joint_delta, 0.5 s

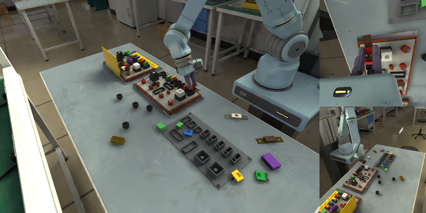R joints 23 32 -11 121 19 58 9, 417 -147 85, -3 42 -91, 100 8 0, 17. Torso joints 491. Base. Camera 871 320 533, -41 -64 -65, -81 58 -6

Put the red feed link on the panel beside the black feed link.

R486490420516777402750483 B500500500
